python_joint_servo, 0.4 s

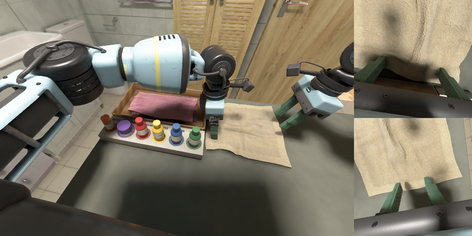R joints 128 51 -87 95 101 -87 137, 557 -255 61, 1 21 -98, 100 -4 1, 46. L joints 128 8 -94 80 -80 76 -21, 537 -57 17, -1 -20 -98, -100 4 1, 106. Torso joints 297. Base. Head 11 49. Camera 223 15 374, 65 13 -75, 20 -98 0
right.servo_j([2.233, 0.883, -1.510, 1.653, 1.764, -1.523, 2.393])
right.gripper.move(0.046)
left.servo_j([2.241, 0.135, -1.649, 1.389, -1.404, 1.331, -0.374])
left.gripper.move(0.106)
torso.move(0.297)
base.move(0.000, 0.000, 0.000)
head.move(0.199, 0.852)

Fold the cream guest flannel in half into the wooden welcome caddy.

right.servo_j([2.234, 0.884, -1.510, 1.655, 1.764, -1.523, 2.393])
left.servo_j([2.259, 0.134, -1.635, 1.382, -1.390, 1.352, -0.379])
left.gripper.move(0.096)
head.move(0.197, 0.852)
